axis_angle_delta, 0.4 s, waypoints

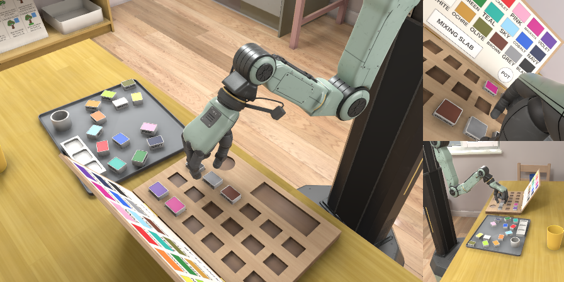R 564 7 928, 2 -8 -100, 99 15 0, 21, tips 20 28 148, 20 84 150, 8 52 82, -13 49 73. Base. Camera 865 564 1607, -36 -64 -68, -87 49 0

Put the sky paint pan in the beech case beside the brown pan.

position: 8.2 -13.8 1.5; rotation: 0.07 0.01 -1.00 26.9; gripper: 2.2; thumb: -0.1 -0.1 0.0; index: 0.0 0.0 0.1; middle: 0.0 0.0 0.8; ring: 0.0 0.0 0.7
